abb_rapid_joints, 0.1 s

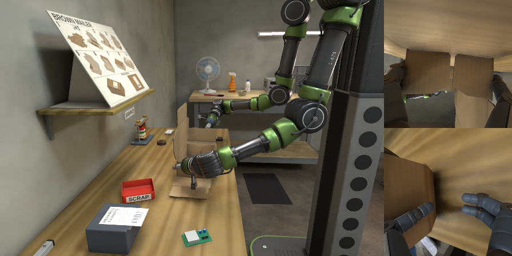R joints 24 0 81 71 -92 61, 499 -208 60, 35 44 -82, -4 -87 -49, 47, tips 0 -33 130, 12 31 131, -12 32 131. L joints 10 6 63 77 -53 150, 524 93 42, -3 -87 -50, 100 -3 0, 126, tips 0 88 136, 12 -77 144, -12 -81 141. Torso joints 737. Base. Camera 453 1033 498, 8 -96 -28, -100 -8 -1
T_ROB_R: MoveAbsJ [23.8,-0.3,80.8,70.8,-92.2,61.2], vmax, fine, tool0;
T_ROB_R: g_MoveTo 47.2;
T_ROB_R: Set_thumb [0.0,-32.7,129.7];
T_ROB_R: Set_index [11.5,31.5,131.1];
T_ROB_R: Set_middle [-11.5,31.6,130.7];
T_ROB_L: MoveAbsJ [10.2,6.0,63.3,76.7,-53.4,149.9], vmax, fine, tool0;
T_ROB_L: g_MoveTo 126.1;
T_ROB_L: Set_thumb [0.0,88.2,136.1];
T_ROB_L: Set_index [11.5,-77.1,143.6];
T_ROB_L: Set_middle [-11.5,-80.7,141.1];
Set_torso [737.2];
Set_base [0.0,0.0,0.0];

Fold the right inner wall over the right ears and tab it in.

T_ROB_R: MoveAbsJ [17.0,1.1,80.0,74.6,-93.4,62.1], vmax, fine, tool0;
T_ROB_R: g_MoveTo 46.9;
T_ROB_R: Set_thumb [0.0,-32.9,129.4];
T_ROB_R: Set_index [11.5,31.4,131.2];
T_ROB_R: Set_middle [-11.5,32.1,130.7];
T_ROB_L: MoveAbsJ [10.2,5.9,63.4,76.7,-53.3,149.9], vmax, fine, tool0;
T_ROB_L: Set_thumb [0.0,76.1,142.0];
T_ROB_L: Set_index [11.5,-62.5,148.3];
T_ROB_L: Set_middle [-11.5,-74.5,144.1];
Set_base [-0.1,-0.2,0.0];
